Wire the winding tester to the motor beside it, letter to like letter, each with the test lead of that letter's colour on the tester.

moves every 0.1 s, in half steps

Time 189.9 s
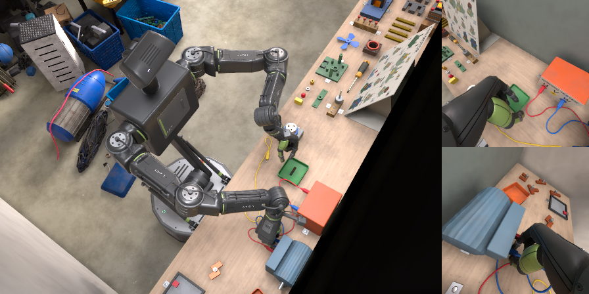C561 R510857341521598506441517421004t513535623i516563626m507545563r490543556l478542551e440788356 L523825409489587451416466457011t515471625i515434625m506457574r490460566l479461560e518788496

Rt501494501i499503499m500499503r500497504l500499503
Rt501496501m500499507r500498506l500499504
Rm500500505
Ri500499500
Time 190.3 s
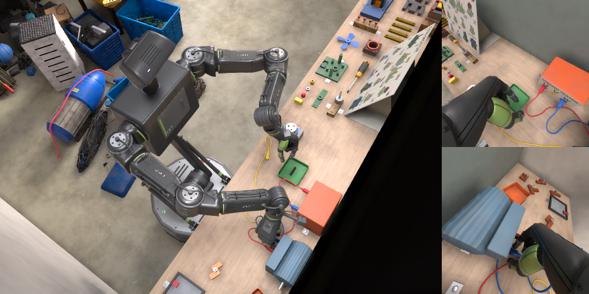C561 R510857341521598506441517421012t514528624i515566625m507543570r490540563l478540556e440788356 L523826409489587451416466457011t515471625i515434625m506457574r490460566l479461560e518788496

Rt501500500m500500502r500500502l500500502
R495498498m499500502r500500502
Rm499500502r500500502
Rm500500502r500500502l501500501
Rm500500502
hold
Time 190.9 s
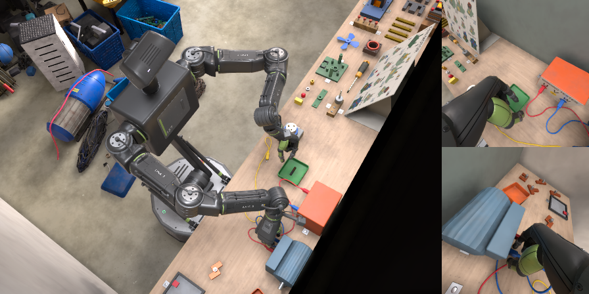C561 R510857341521598506441517421011t515528624i515566625m506543573r490540566l478540558e440788356 L523826409489587451416466457011t515471625i515434625m506457574r490460566l479461560e518788496

R495490503500498500500m500501501l500499501 L496500505502502499500
R488476506499492498500 L492504511501506497500
R483464511496482497500 L489508519502510495500
R480460513494472496500 L485512528504512494500
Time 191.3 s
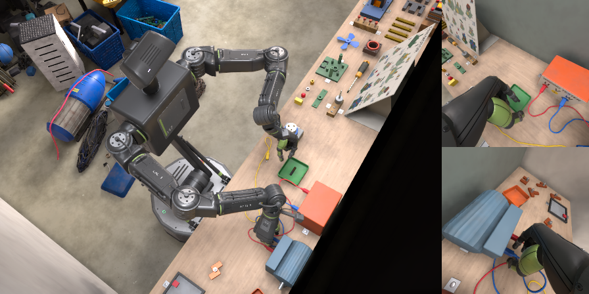C561 R509854342521598506445517418011t515528624i515565625m506544574r490540566l478539559e437785352 L523826410489587452415467460011t515471625i515434625m506457574r490460566l479461560e518788498

R480460513493466495500l501500501 L484516535504514494500
R479460515495462494500 L484518535504516494500
R476462519495462494500 L486516534505516493500
R472466521495462494500 L483516533505514493500
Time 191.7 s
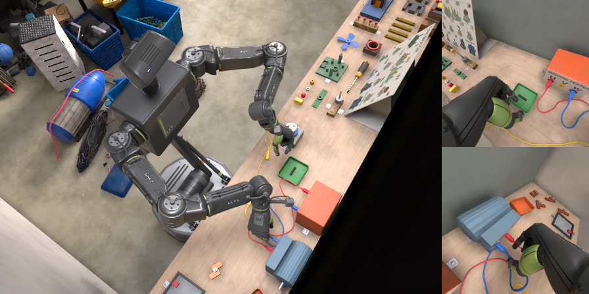C561 R504844346524597507472514405011t515528624i515565625m506544574r490540566l479539560e428779344 L519831419488589457409473470011t515471625i515434625m506457574r490460566l479461560e517790506

R472474524496462493500 L482516534503514492500
R470482529496462493500e457482473 L482514536503516492500
R467488533496462493500 L484514535503516492500
R467490533495462491500 L484514535504516494500
